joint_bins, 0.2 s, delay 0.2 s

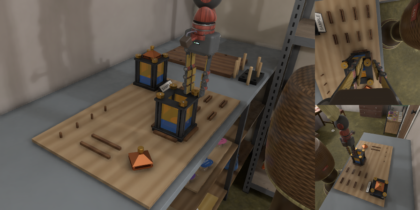R joints -28 3 40 110 0 27 115, 401 199 161, 0 0 -100, -100 -6 0, 33. Torso joints 321. Camera -21 871 546, 56 -66 -50, -74 -67 5

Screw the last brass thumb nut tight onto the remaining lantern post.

128 128 128 128 128 128 43 63 128
